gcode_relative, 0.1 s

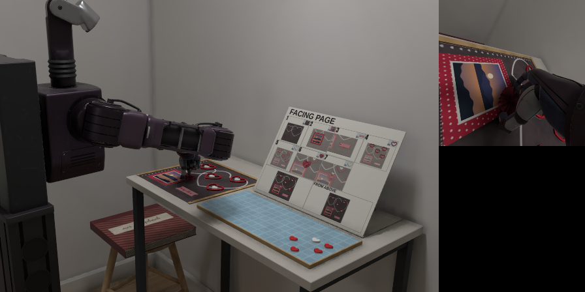R 514 80 7, -1 -1 -100, 82 57 -1, 39, tips 13 4 97, 13 74 99, 5 37 55, -8 35 48, -18 35 44. Base. Camera -481 -1122 564, 67 69 -27, 72 -69 1

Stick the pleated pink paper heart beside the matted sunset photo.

G91 G1 X-0.8 Y0.1 Z1.0
M100 (index) 0.9 0.0 -0.3
